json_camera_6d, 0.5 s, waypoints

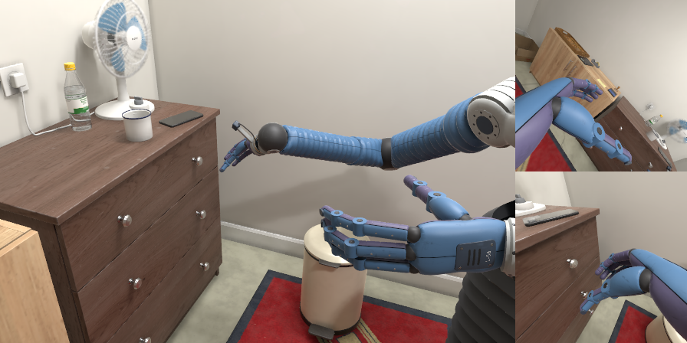R -101 -26 1368, -71 58 41, 17 -42 89, 62, tips 15 3 143, 23 80 142, 6 80 142, -10 81 137. L 146 35 532, -50 -31 81, 86 -32 41, 116, tips 15 27 139, 23 -111 142, 6 -111 142, -11 -111 137. Camera 1315, 0 -89 -46
{"right": {"position": [-0.101, -0.026, 1.368], "rotation": [-0.686, -0.698, -0.205, 0.165, -0.424, 0.891], "gripper": 0.062, "thumb": [0.015, 0.003, 0.143], "index": [0.023, 0.080, 0.142], "middle": [0.006, 0.080, 0.142], "ring": [-0.010, 0.081, 0.137]}, "left": {"position": [0.146, 0.035, 0.532], "rotation": [-0.129, -0.895, -0.427, 0.857, -0.317, 0.407], "gripper": 0.116, "thumb": [0.015, 0.027, 0.139], "index": [0.023, -0.111, 0.142], "middle": [0.006, -0.111, 0.142], "ring": [-0.011, -0.111, 0.137]}}

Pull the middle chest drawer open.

{"right": {"position": [-0.158, 0.107, 1.517], "rotation": [-0.706, -0.706, -0.043, 0.373, -0.423, 0.825], "gripper": 0.062, "thumb": [0.015, 0.003, 0.144], "index": [0.023, 0.080, 0.142], "middle": [0.006, 0.080, 0.142], "ring": [-0.010, 0.081, 0.137]}, "left": {"position": [0.146, 0.036, 0.532], "rotation": [-0.128, -0.895, -0.427, 0.857, -0.317, 0.407], "gripper": 0.116, "thumb": [0.015, 0.027, 0.139], "index": [0.023, -0.111, 0.142], "middle": [0.006, -0.111, 0.142], "ring": [-0.011, -0.111, 0.137]}}
